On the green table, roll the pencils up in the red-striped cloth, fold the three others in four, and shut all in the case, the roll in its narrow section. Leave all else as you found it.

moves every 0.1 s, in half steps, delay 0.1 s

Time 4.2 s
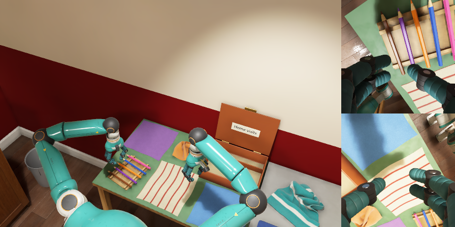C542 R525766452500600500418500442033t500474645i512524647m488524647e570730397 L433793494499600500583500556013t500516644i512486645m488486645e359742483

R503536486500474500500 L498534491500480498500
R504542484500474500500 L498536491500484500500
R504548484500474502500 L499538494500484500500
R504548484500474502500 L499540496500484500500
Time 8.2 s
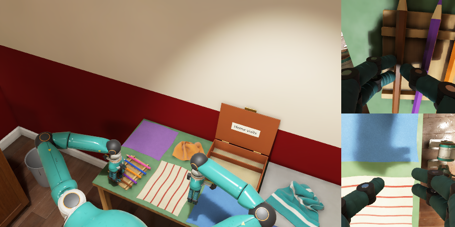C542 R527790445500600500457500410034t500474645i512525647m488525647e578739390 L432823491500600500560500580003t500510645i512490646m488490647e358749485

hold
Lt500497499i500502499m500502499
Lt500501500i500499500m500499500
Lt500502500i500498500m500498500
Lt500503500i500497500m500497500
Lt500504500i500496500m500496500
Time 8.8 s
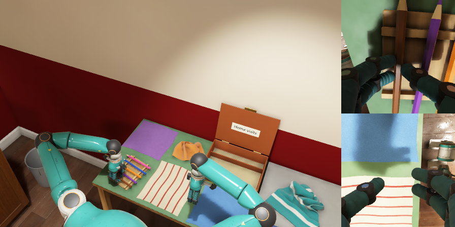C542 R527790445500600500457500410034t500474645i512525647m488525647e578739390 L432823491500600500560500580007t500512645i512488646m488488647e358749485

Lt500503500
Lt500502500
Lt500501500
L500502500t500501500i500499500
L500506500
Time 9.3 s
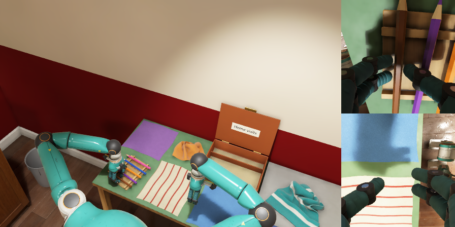C542 R527790445500600500457500410034t500474645i512525647m488525647e578739390 L432823491500600500560500580013t500515645i512485646m488485647e358750485

L500506500
hold
hold
Lt500497500i500504500m500504500
Lt500496500i500505500m500505500
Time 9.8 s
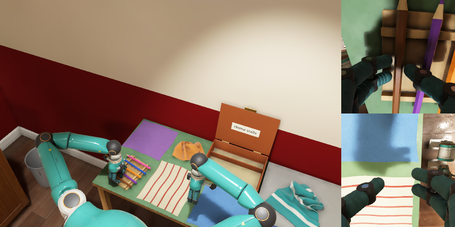C542 R527790445500600500457500410034t500474645i512525647m488525647e578739390 L432824491500600500560500580013t500516645i512485646m488485647e358750486

Lm500505500
Lt500501500i500505500m500506500
Lt500498499i500502499m500502499
Lt500495498i500503498m500504498
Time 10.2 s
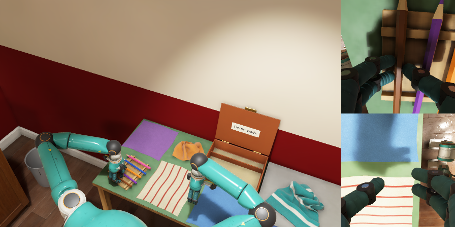C542 R527790444500600500457500410034t500474645i512525647m488525647e578739390 L432824491500600500560500580008t500515645i512489647m488489647e358750486

Lt500490496i500504497m500505497
Li500505498
hold
Lt500492497
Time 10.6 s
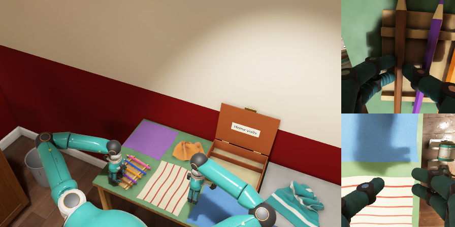C542 R527790445500600500457500410034t500474645i512525647m488525647e578739390 L432824491500600500560500580006t500513645i512489646m488489646e358750486

hold
hold
L500484500
L502468499
L517456496
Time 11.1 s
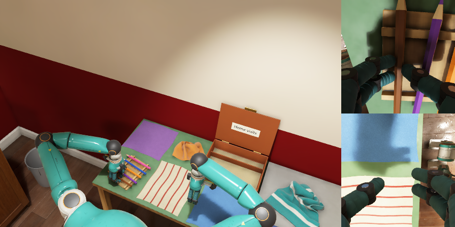C542 R527790445500600500457500410034t500474645i512525647m488525647e578739390 L432822491500600500560500580006t500512645i512489646m488489646e358749485

L534454494500498500500
L554468490500496500500
L569486487500494500500e567484528
L575496487500492500500e577484529
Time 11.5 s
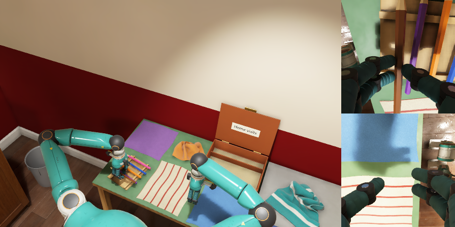C542 R527790444500600500457500410034t500474645i512525647m488525647e578739390 L441814489500600500558500581006t500512645i512489646m488489646e368746489

L577500487500492500500
L577500487499494498500
L575500487499494498500
L575500485500494500500
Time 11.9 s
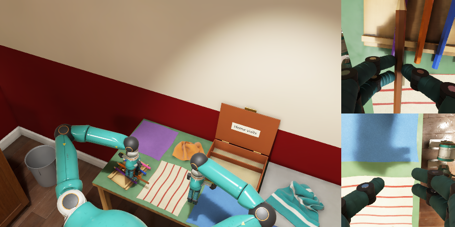C542 R527790445500600500457500410034t500474645i512525647m488525647e578739390 L457814487500600500553500584006t500512645i512489646m488489646e385745495

L575500485500492500500
L575500487500492498500e575494503
L575500487500494498500e574494499
L575498485500494500500e577496496
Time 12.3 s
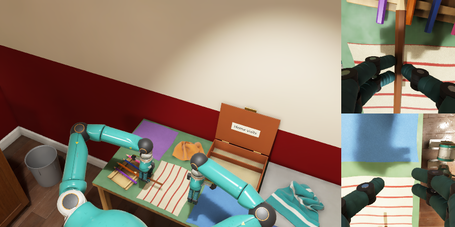C542 R527790445500600500457500410034t500474645i512525647m488525647e578739390 L474814484500600500549500587006t500512645i512489646m488489646e403744496

L575500485500494500500
L575504487500492498500
L569514487500492498500
L549530491
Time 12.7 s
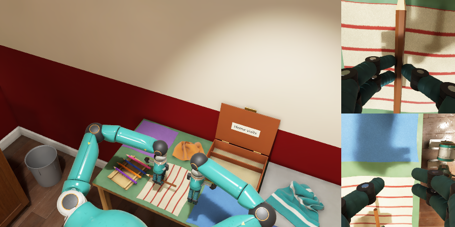C542 R527790445500600500457500410034t500474645i512525647m488525647e578739390 L490815481500600500544500590006t500512645i512489646m488489646e419745494

L528544496
L511542498
L504530501
L500516500
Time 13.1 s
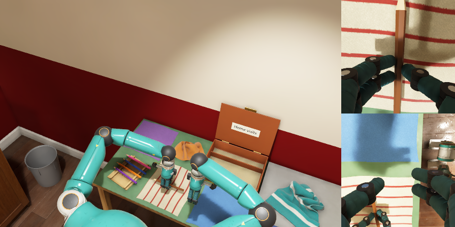C542 R527790445500600500457500410034t500474645i512525647m488525647e578739390 L496823480500600500543500590006t500512645i512489646m488489646e423750494

hold
hold
L500500500
L500504500
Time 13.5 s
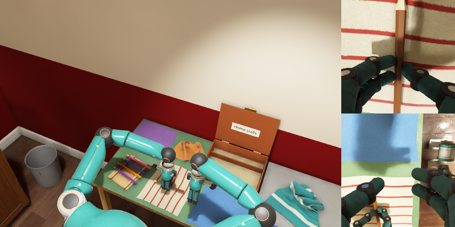C542 R527790445500600500457500410034t500474645i512525647m488525647e578739390 L496824480500600500543500590006t500512645i512489646m488489646e423750494

L500508500
L500510500
L500510500
L500510500
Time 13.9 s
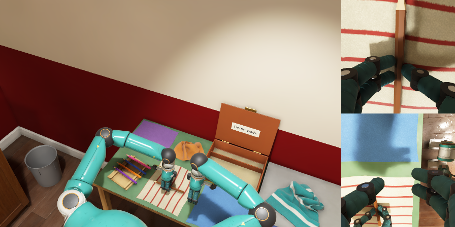C542 R527790445500600500457500410034t500474645i512525647m488525647e578739390 L496826480500600500543500590006t500512645i512489646m488489646e424751494

L500508500
L500508500
L500508500
L500506500
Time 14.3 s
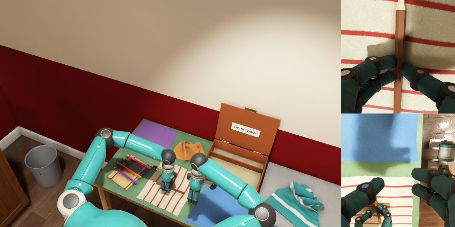C542 R527790444500600500457500410034t500474645i512525647m488525647e578739390 L496828480500600500543500590006t500512645i512489646m488489646e424752495

L500500500
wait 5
Lt500493497m500506498
Lt500497499i500502499m500502499
Lt500503500i500497500m500496500
Lt500506500i500493500m500493500
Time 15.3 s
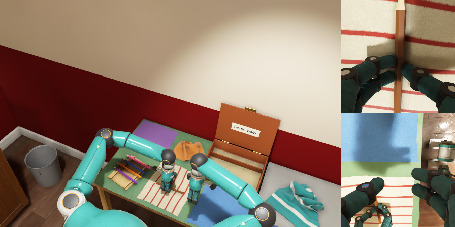C542 R527790445500600500457500410034t500474645i512525647m488525647e578739390 L496828480500600500543500590007t500513645i512489646m488489646e424752495

Lt500506500m500493500
Lt500505501
Lt500502501
hold
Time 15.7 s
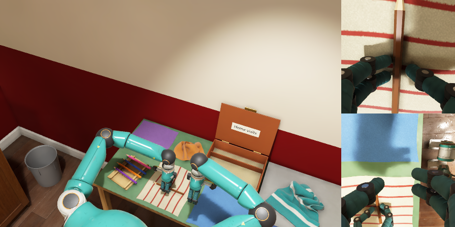C542 R527790445500600500457500410034t500474645i512525647m488525647e578739390 L496828480500600500543500590019t500519645i512483646m488482646e424752495

hold
L500482500
L498462500
L491444502
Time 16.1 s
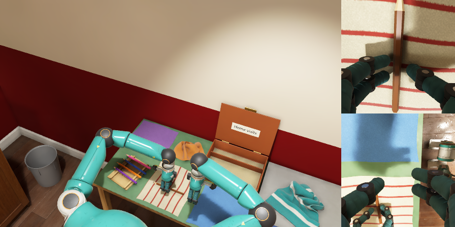C542 R527790445500600500457500410034t500474645i512525647m488525647e578739390 L495824480500600500543500590020t500519646i512482646m488482646e423750494

L478438507500502500500
L454454514500506500500
L429478522500508500500
L420492526500510500500
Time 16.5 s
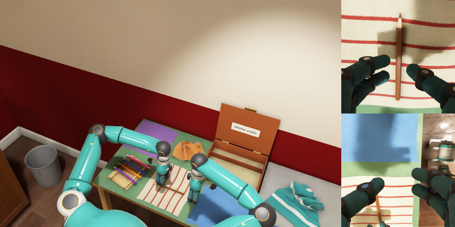C542 R527790444500600500457500410034t500474645i512525647m488525647e578739390 L486814483500600500546500589020t500519646i512482646m488482646e412745495

L418496526500510502500
L418498524500510502500e418496501
L418500524500510502500e418498497
L420500526500508500500e417502493
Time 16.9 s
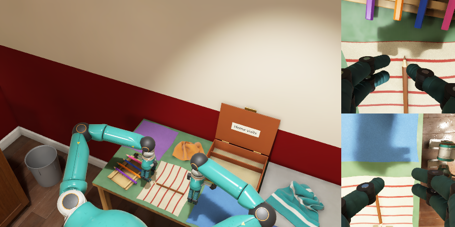C542 R527790444500600500457500410034t500474645i512525647m488525647e578739390 L468813488500600500553500585020t500519646i512482646m488482646e394745496

L420500526500508500500e416504488
L418498526500510502500e420502483
L418498526500510502500e419504479
L420504524500510500500e422508475
